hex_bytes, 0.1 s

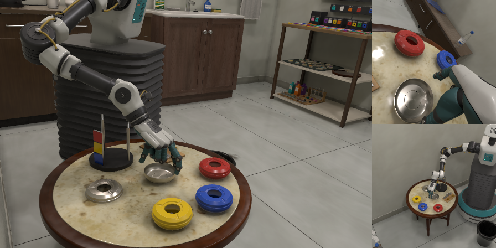R -46 469 825, 1 100 -1, 92 -1 -39, 96, tips 15 -12 123, 23 101 126, 6 106 125, -10 40 66, -21 39 60. Base. Camera 1030, 2 38 93, 100 -6 0

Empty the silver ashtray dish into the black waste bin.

8197FB8068078046BC000800800800800800800800800800800800800800800800800800800
